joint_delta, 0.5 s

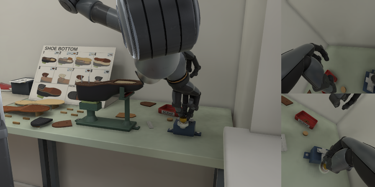R joints 3 19 -55 89 -19 -51 58, 444 -26 75, 0 -1 -100, 98 18 0, 0, tips 28 53 116, 25 59 125, 6 56 124, -14 43 56. L joints 37 42 -76 100 9 -61 83, 542 70 175, -1 0 -100, -100 5 1, 26, tips 17 -17 108, 27 -75 109, 6 -43 75, -13 -40 66. Torso joints 872. Camera -98 -533 338, 57 78 -25, 81 -59 1

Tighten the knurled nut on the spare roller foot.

R501517498531524488472535t488465508i501512500m500517501r500498511 L501498500496502501499501t499500500i499500500m500500500r500500499
